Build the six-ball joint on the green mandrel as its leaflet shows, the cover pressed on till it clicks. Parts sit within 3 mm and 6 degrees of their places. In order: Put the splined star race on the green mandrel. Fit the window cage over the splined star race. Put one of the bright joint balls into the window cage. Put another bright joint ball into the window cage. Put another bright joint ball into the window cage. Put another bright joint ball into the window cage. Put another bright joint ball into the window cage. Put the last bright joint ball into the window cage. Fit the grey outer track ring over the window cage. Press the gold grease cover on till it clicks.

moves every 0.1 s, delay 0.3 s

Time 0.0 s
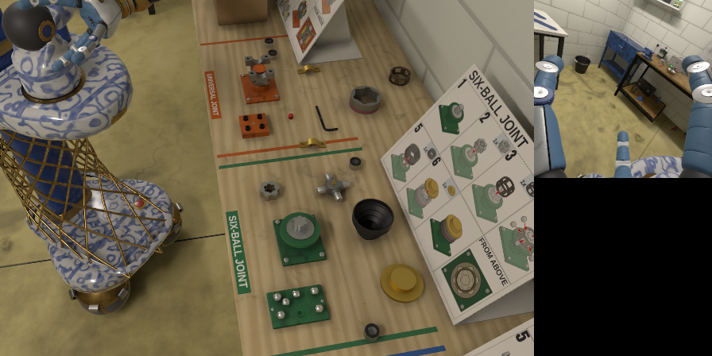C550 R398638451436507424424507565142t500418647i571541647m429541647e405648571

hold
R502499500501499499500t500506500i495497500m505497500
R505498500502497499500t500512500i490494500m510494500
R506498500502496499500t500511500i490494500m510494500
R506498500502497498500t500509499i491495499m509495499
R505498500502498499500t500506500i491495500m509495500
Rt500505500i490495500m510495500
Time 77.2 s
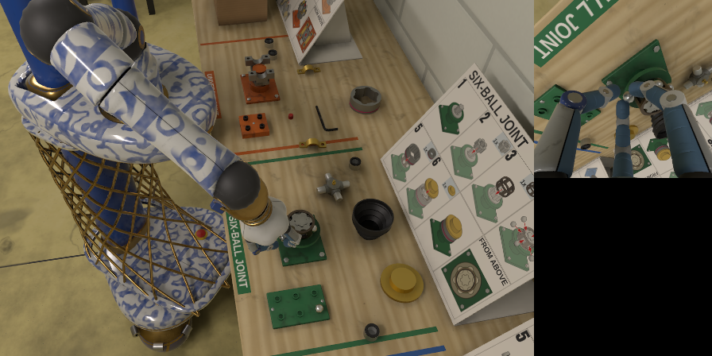C550 R507700380529593524573463557015t500487646i515508648m486508648e428596396

hold
R503502503t500501500
R505503505
R506502505
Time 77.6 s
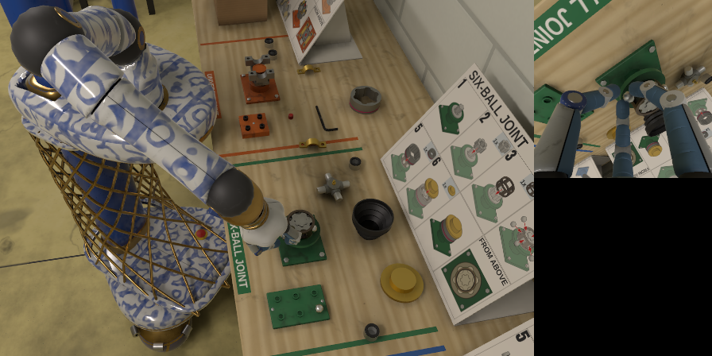C550 R507700381532591527569458558015t500487646i515508648m486508648e425599394

R505501504
hold
hold
hold
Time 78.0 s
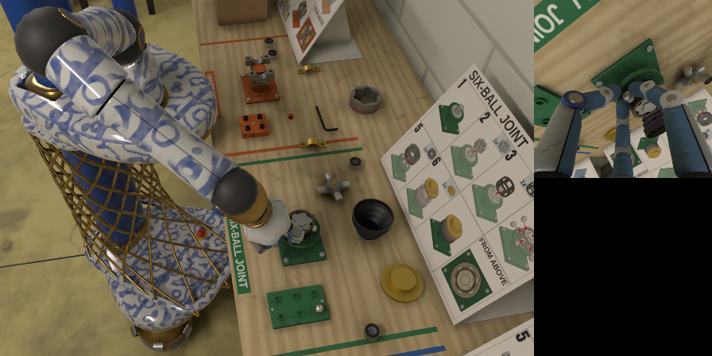C550 R509701382532591528569458558014t500488646i515508648m486508648e426599394

Rt500508497
hold
Rt500508496
Rt500507496
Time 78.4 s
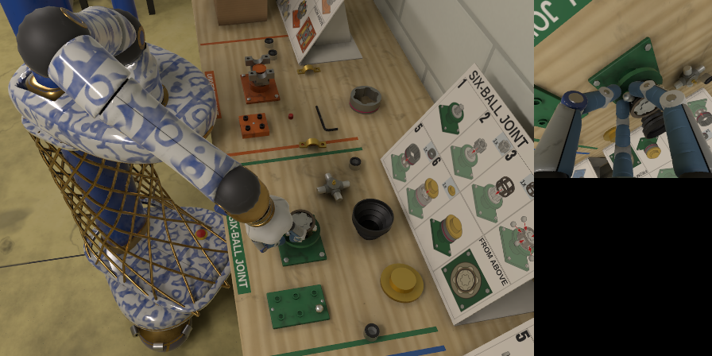C550 R509701383532591527569458558014t500489646i515508648m486508648e427599394

Rt500507497
hold
hold
hold
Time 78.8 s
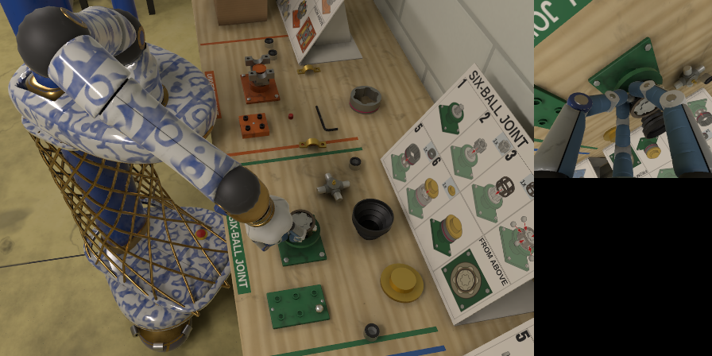C550 R509701383532591527569458558007t500499641i515508648m486508648e427599394

hold
Ri499500500m501500500
R499500499i501500500m499500500
R498500498t500499500
R497499498t500498500i502501500m498501500
R496495496499499500500t500485504i505503500m495503500
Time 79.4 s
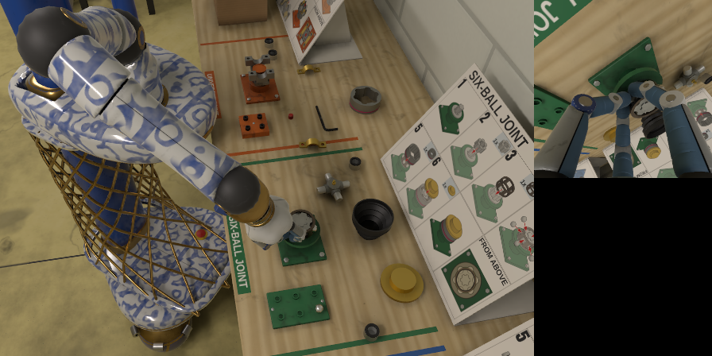C550 R509701383532591527569458558007t500502640i514508648m486508648e427599394

R495492494498497501500t500481505i505503499m495503499
R500494489496494503500t500483504i502502499m497502499
R507497484494491504500t500490502
R513499477492489506500i499500500
